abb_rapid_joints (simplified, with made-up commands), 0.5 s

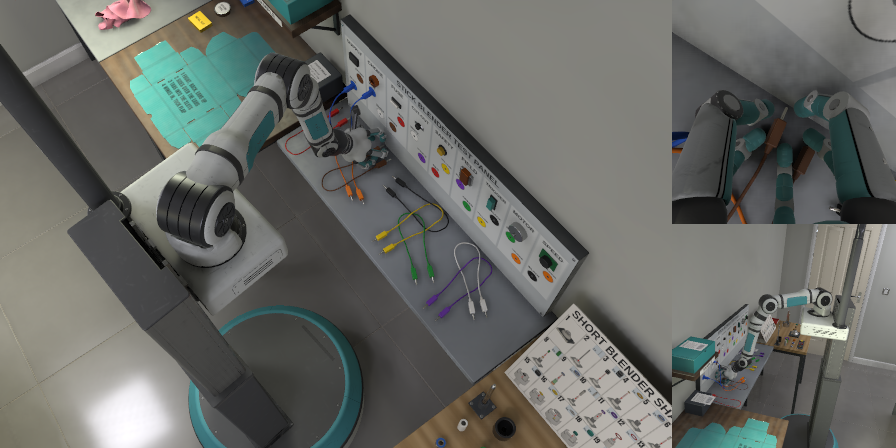R joints -25 90 78 40 -34 98, 659 178 28, 68 -8 -73, -35 -91 -22, 43, tips 0 -30 146, 29 -10 147, 18 24 147, -16 24 146, -27 -9 146. Torso joints 956. Base. Camera -69 -649 1692, 25 38 -89, 75 -66 -7
MoveAbsJ [-24.8,90.4,78.1,40.4,-33.6,97.7], v10, fine, tool0;
g_MoveTo 42.5;
Set_thumb [0.0,-29.6,146.3];
Set_index [28.9,-9.6,146.5];
Set_middle [17.6,23.7,146.6];
Set_ring [-16.2,23.6,146.0];
Set_little [-27.1,-9.4,146.2];
Set_torso [956.2];
Set_base [0.0,0.0,0.0];

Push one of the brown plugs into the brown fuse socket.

MoveAbsJ [-24.8,91.1,77.3,40.5,-33.7,97.6], v10, fine, tool0;
g_MoveTo 23.7;
Set_thumb [0.0,-20.2,146.4];
Set_index [20.3,-6.1,146.7];
Set_middle [12.5,16.7,146.6];
Set_ring [-12.6,17.2,147.0];
Set_little [-19.9,-6.2,147.1];
Set_base [0.2,0.0,0.0];
